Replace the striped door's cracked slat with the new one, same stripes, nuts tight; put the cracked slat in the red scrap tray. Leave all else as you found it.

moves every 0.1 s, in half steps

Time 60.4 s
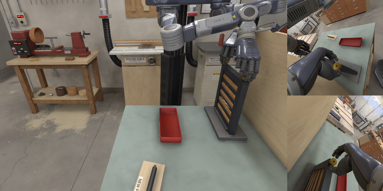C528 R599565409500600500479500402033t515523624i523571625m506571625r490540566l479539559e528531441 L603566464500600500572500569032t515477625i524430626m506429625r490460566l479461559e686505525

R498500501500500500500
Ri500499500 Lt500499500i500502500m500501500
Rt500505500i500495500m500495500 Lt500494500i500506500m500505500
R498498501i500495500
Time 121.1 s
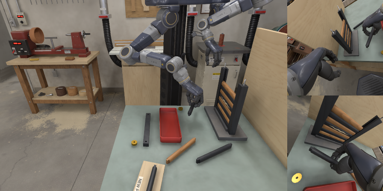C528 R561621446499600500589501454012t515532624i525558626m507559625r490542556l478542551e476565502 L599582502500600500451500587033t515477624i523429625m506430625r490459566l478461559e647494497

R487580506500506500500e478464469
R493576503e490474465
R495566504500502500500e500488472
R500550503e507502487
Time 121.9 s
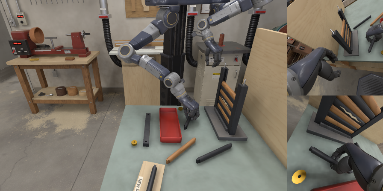C528 R560640446500600500588501452012t515531624i525558626m507558625r490542556l478542551e474560495 L599582502500600500452500587033t515477624i523429625m506430625r490459566l478461559e646494497

hold
Rt501510497i498494498m499496498
Rt500501500i500500501m500499500
R500498503t500499500i500502500m500502500
R500496503t500498500i500503500m500503500
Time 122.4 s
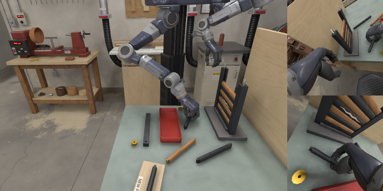C528 R560639446500600501588501452015t515530625i525559627m507559625r490542556l478542551e474560495 L599582502500600500451500587033t515477624i523429625m506430625r490459566l478461559e647494497

R500480503t500497500i500504499m500504500
R503458503t500493500i500511499m500508500r500499502l500499501
R508434501499498498500t500491500i500512499m500511500l501498505
R514414499500494500500t500495500r500499506l500499503
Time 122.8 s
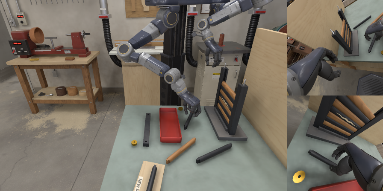C528 R560631446500600500588500452030t515523624i525569625m507568625r490541558l478541553e472558495 L599582502500600500451500587033t515477624i523429625m506430625r490459566l478461559e646494497

R530404496500488500500i499504500r500499504l501499505
R543404493500484500500l500499504
R552408491500482500500r500500502
R554408490500480500500r500500502l500499502
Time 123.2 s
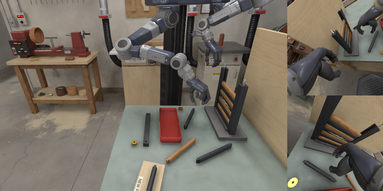C528 R568611444500600500593500462036t515521624i524573625m506573625r490540562l478539558e473551483 L599582502500600500452500587033t515477624i523429625m506430625r490459566l478461559e646494497

R555408492500480500500r500500502
R558410492500480500500r500500502l501500501
R565422488500480500500r500500502e547460418
R576434485500478500500r500500502e561464417
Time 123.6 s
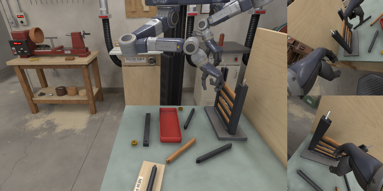C528 R581592441499600500597501477036t515521624i524573625m506573625r490540565l479539559e481542466 L599582502500600500451500587033t515477624i523429625m506430625r490459566l478461559e646494497

R586454485499478498500e573476425
R586476485499480498500e578486437
R568490489500486500500
R546498494500492500500
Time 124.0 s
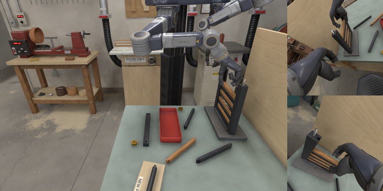C528 R598586438499600500600501492036t515521624i524573625m506573625r490540566l479539559e497538452 L600582502500600500451500587033t515477624i523429625m506430625r490459566l478461559e646494497

R522500498499496498500
hold
hold
hold
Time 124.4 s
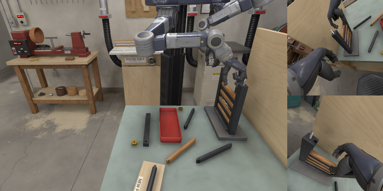C528 R601586437500600500600500494036t515521624i524573625m506573625r490540566l479539559e499539450 L599582502500600500452500587033t515477624i523429625m506430625r490459566l478461559e646494497

R501518502t500505500i500496500m500496500
R501534502i500495500m500495500
R500536500t500505500i500495500m500495500
R498530501t500505500i500495500m500495500
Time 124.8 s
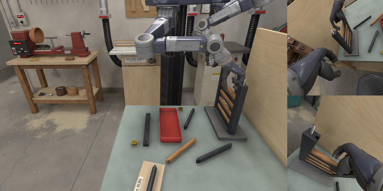C528 R601591437500600500600500493027t515526624i524568625m506568625r490540566l479539559e499542452 L599582502500600500451499587033t515477624i523429625m506430625r490459566l478461559e646494497

R500518503t500504500i500495500m500495500
Rt500504500i500495500m500495500
Rt500504500i500495500m500495500
Rt500504500i500495500m500495500
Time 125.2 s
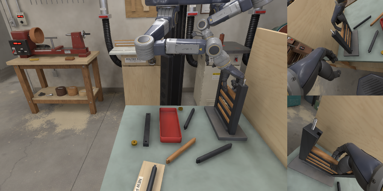C528 R601594437500600500600500493016t515531625i524562626m506562625r490540566l479539559e499543452 L599582502500600500452500587033t515477624i523429625m506430625r490459566l478461559e646494497

Rt500505500i500495500m500495500
Rt500504499i500498499m500498499
Rt501511496i499495498m499495497r500501498l500500499
Rt502519493i498492497m499492496r500500497l500500497
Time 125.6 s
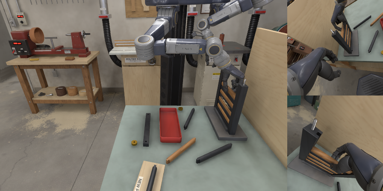C528 R601594437500600500600500493013t515532625i524560625m506560625r490540566l479539559e499543452 L599582502500600500452500587033t515477624i523429625m506430625r490459566l478461559e646494497

Rt502521493i498491497m499491496
Ri498490497m500490496r500500497l501500497
R500496503r500500497l501501498
R500478503t502519493l501501498
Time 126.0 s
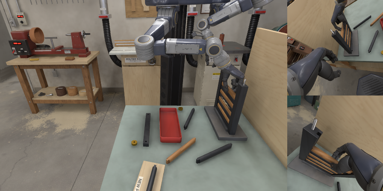C528 R601594437500600500600500493012t515533624i523560626m507560625r490540562l479540556e499543452 L599582502500600500452500587033t515477624i523429625m506430625r490459566l478461559e646494497

R501456504i499490496r500500497l500500498e501472489
R501428504e502458483
R501406504r500501497l500500498e503452482
R500396503e506446482
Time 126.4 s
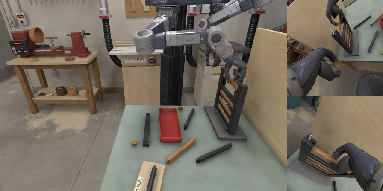C528 R601579437500600500600500493012t515533624i524560625m507560625r491540559l479540553e499535449 L599582502500600500452500587033t515477624i523429625m506430625r490459566l478461559e646494497

R494398502500502500500e500446487
R480418501500504500500r499501499l500501499
R459442497500506500500
R437470492500508500500
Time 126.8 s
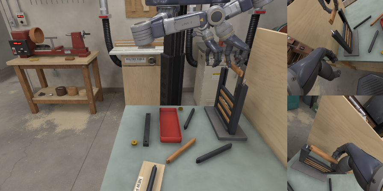C528 R596562436500600500600500491012t515533624i524560625m507560625r490541557l479541552e496527449 L600582502500600500452499587033t515477624i523429625m506430625r490459566l478461559e646494497

R424496492500512500500m499490495r500501499l500501499e440506541
R434528494500514500500e447518543
R451556496501514502500e462534539
R466582496501514502500e469546538
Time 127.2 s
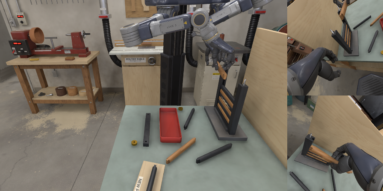C528 R582567434500600500598500481012t515533624i524560625m507560625r490542556l478542551e484531458 L599582502500600500452500587033t515477624i523429625m506430625r490459566l478461559e646494497

R475598497500514500500e477552539
R478604498498514501500e481556541
R476604499498514501500e487554541
R474604500500514500500e488550543
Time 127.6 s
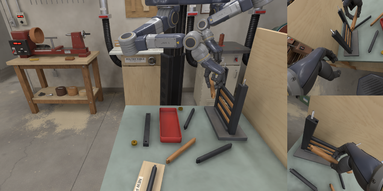C528 R576589433500600500596500470012t515533624i524560625m507560625r490542556l478542551e479543468 L599582502500600500451499587033t515477624i523429625m506430625r490459566l478461559e646494497

R474604500500516500500e493550542
R476602499498516501500e497550541
R476602499498514501500e501548540
R476602499500514500500e504546540
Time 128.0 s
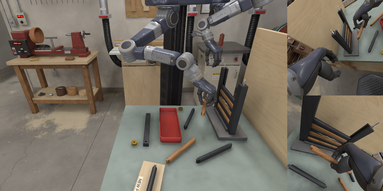C528 R571613432499600500592501460012t515533624i524560625m507560625r490542556l478542551e478554477 L599582502500600500452500587033t515477624i523429625m506430625r490459566l478461559e646494497

R478600498500514500500e509544537
R482594499498510501500e513538528
R488584502498508501500e516532520
R494564502
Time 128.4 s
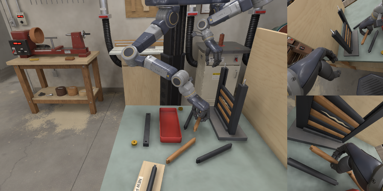C528 R567634432499600500588501452012t515533624i524560625m507560625r490542556l478542551e481562484 L599582502500600500452500587033t515477624i523429625m506430625r490459566l478461559e646494497

R498544501
R501522502
hold
hold
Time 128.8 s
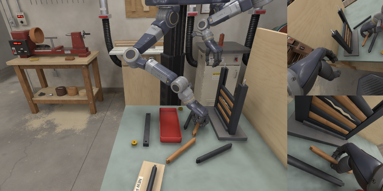C528 R567640432499600500588501452012t515533624i524560625m507560625r490542556l478542551e482564484 L599582502500600500452500587033t515477624i523429625m506430625r490459566l478461559e646494497

Rt502515495i499493498m499493497
R500498503t500505499i500498499m500498499
Rt500499500i500501500m500501500
R500494503t500498500i500502500m500502500
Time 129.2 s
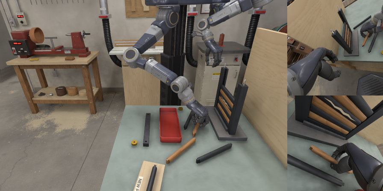C528 R567640432499600500588501452015t515531625i524561625m507561625r490542556l478542551e482564484 L599582502500600500451500587033t515477624i523429625m506430625r490459566l478461559e646494497

R501478504t500497500i500503500m500503500
R503458503t500496500i500504500m500504500
R507430502499498498500t500491500i500509500m500510500r500500503l501498502
R513408503500494500500i500508500r500499504l501497503
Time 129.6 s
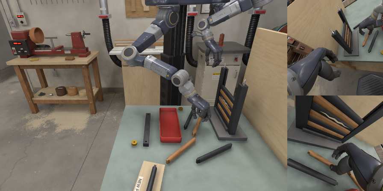C528 R567628432500600500588500453028t515525625i524568625m507569625r490542558l479541552e480562484 L599582502500600500452500587033t515477624i523429625m506430625r490459566l478461559e646494497

R526398507500486500500i500506500r500498507l500499504
R540398509500480500500l500499503
R546400509500476500500r500500504e508452437
R549402509500476500500r500500502l500500502e514448435
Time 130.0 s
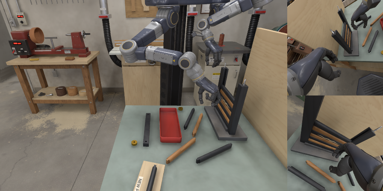C528 R576606433500600500594500467035t515522624i524572625m507572625r490541564l479539556e480553474 L599582502500600500452500587033t515477624i523429625m506430625r490459566l478461559e646494497

R560410511500476500500r500500502l500500502
R573422513500474500500
R583446517500474500500r500500501l500500502
R588468516500476500500r500500501
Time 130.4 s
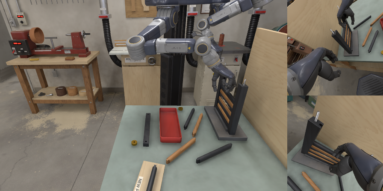C528 R592592436499600500599501486036t515521624i524572625m507572625r490540566l478539558e490545459 L599582502500600500452500587033t515477624i523429625m506430625r490459566l478461559e646494497

R573486513502482499500l501500502e560490454
R549498509502488499500
R522500505
hold
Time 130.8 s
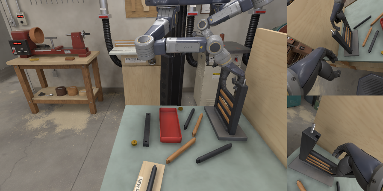C528 R601591437499600500600501493036t515521624i524572625m507572625r490540566l479539560e499543452 L600582502500600500451500587033t515477624i523429625m506430625r490459566l478461559e646494497

hold
R500500503
hold
hold
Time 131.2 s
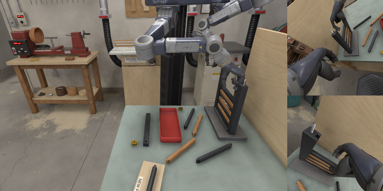C528 R601591437500600500600500493036t515521624i524572625m507572625r490540566l479539560e499544452 L599582502500600500452500587033t515477624i523429625m506430625r490459566l478461559e646494497

R503500503
hold
hold
hold
R503514503t500505500i500495500m500495500
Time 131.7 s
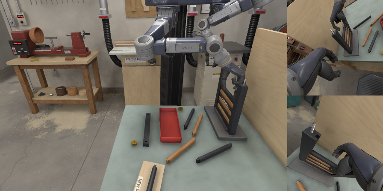C528 R601592437500600500600500493035t515521624i524572625m507572625r490540566l479539560e499544452 L599582502500600500451500587033t515477624i523429625m506430625r490459566l478461559e646494497

R503530503
R503536503t500505500m500495500
R501532502t500505500i500495500m500495500
R501518502t500504500m500495500
